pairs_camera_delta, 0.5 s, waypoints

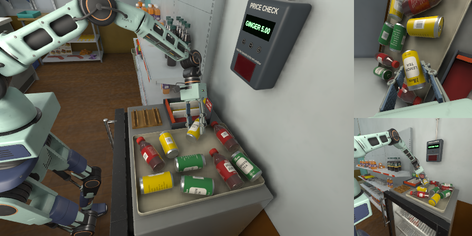R 80 44 690, 9 99 8, -72 1 69, 50. Base. Camera 536, 5 -77 -64

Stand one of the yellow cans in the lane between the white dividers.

position x=+7 y=-10 z=-6 rotation rx=+10.7 ry=+53.2 rz=-12.2 grip=-1 | base forward=+0 left=+0 turn_left=+0.0
